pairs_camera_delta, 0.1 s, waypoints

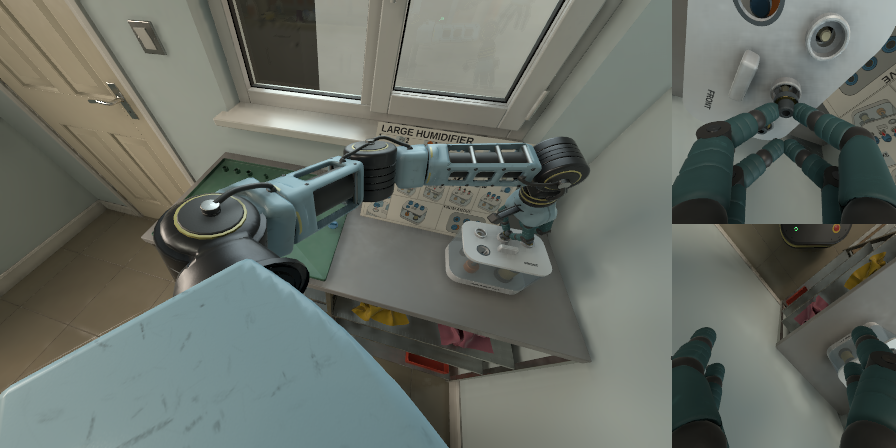R 422 177 205, 0 61 79, -59 -64 50, 112, tips 19 -66 131, 19 66 131, -19 66 131, -19 -66 131. L 444 11 548, 37 50 79, -25 -76 60, 8, tips 19 14 131, 19 -11 131, -19 -6 130, -19 6 130. Base. Head 54 52. Camera 605, 0 -61 -79

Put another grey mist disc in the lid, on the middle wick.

R: position x=+0 y=+0 z=+0 rotation rx=+0.0 ry=+0.1 rz=+0.0 index index_x=+0 index_y=+0 index_z=+0 middle middle_x=+0 middle_y=+0 middle_z=+0 | L: position x=+0 y=+6 z=+6 grip=-8 thumb thumb_x=+0 thumb_y=-5 thumb_z=-2 index index_x=+0 index_y=+11 index_z=-4 middle middle_x=+0 middle_y=+8 middle_z=-3 ring ring_x=+0 ring_y=-8 ring_z=-3 | base forward=+0 left=+0 turn_left=+0.0 | head pan=-0.2 tilt=+0.0
